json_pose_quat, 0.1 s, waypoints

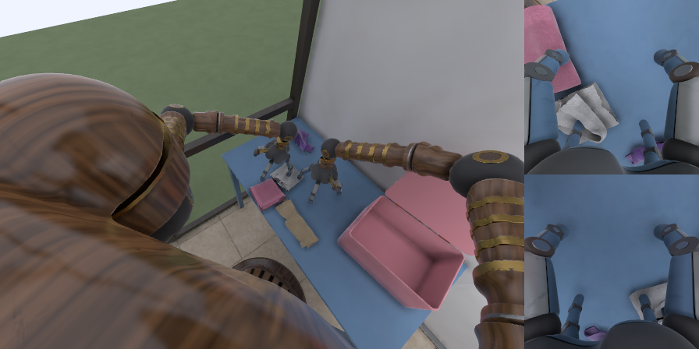R 644 72 826, 0 -8 -100, -9 99 -8, 190, tips 0 -105 179, 105 0 179, 0 105 179, -105 0 179. L 603 335 849, -2 20 -98, -8 97 21, 191, tips 0 105 179, 105 0 179, 0 -106 179, -105 0 179. Base. Head 35 58. Camera 94 42 1685, 43 30 -85, 57 -82 0
{"right": {"position": [0.644, 0.072, 0.826], "rotation": [0.000, -0.046, 0.998, -0.039], "gripper": 0.190, "thumb": [0.000, -0.105, 0.179], "index": [0.105, 0.000, 0.179], "middle": [0.000, 0.105, 0.179], "ring": [-0.105, 0.000, 0.179]}, "left": {"position": [0.603, 0.335, 0.849], "rotation": [0.007, 0.043, -0.994, -0.103], "gripper": 0.191, "thumb": [0.000, 0.105, 0.179], "index": [0.105, 0.000, 0.179], "middle": [0.000, -0.106, 0.179], "ring": [-0.105, 0.000, 0.179]}, "base": [0.000, 0.000, 0.000], "head": [0.612, 1.012]}

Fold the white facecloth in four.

{"right": {"position": [0.645, 0.072, 0.825], "rotation": [0.000, -0.047, 0.998, -0.041], "index": [0.104, 0.000, 0.179], "middle": [-0.001, 0.104, 0.180]}, "left": {"position": [0.600, 0.340, 0.849], "rotation": [0.005, 0.047, -0.994, -0.102], "gripper": 0.190, "thumb": [0.000, 0.105, 0.178], "middle": [0.001, -0.104, 0.179]}, "head": [0.611, 1.012]}
